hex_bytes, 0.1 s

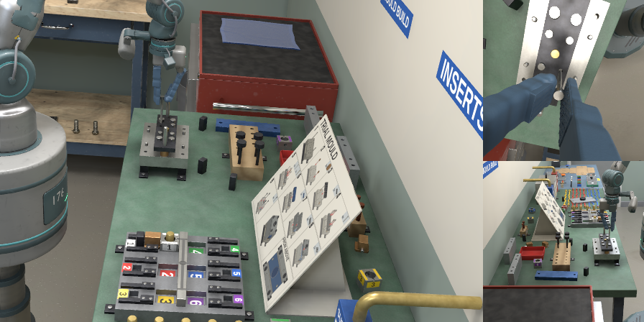R -134 799 1757, 0 100 0, -100 0 -4, 10. Base. Camera 967, 5 48 88, 99 -11 0

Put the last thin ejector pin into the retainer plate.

800808823800800800FEC800800800
